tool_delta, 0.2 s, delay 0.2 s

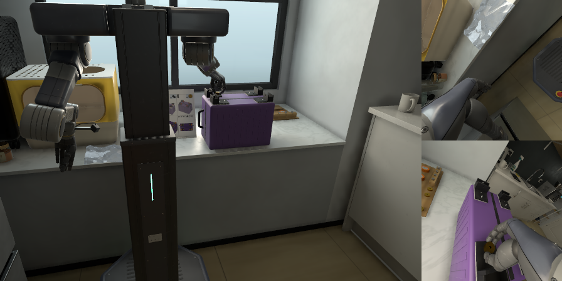R 54 431 1645, 2 100 2, 96 -2 -29, 20, tips 14 29 124, 24 63 125, 6 63 125, -10 43 56, -22 42 51. L -549 579 983, -13 86 -49, 28 -44 -85, 96, tips 15 12 123, 21 -106 124, 4 -106 125, -13 -107 122, -28 -104 102. Base. Camera 1392, 1 41 91, 100 -3 0

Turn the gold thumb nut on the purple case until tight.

R502500495502500484508t500497500i500505500m500504500r500500500l501499500 L500500500500500500500 B500500500
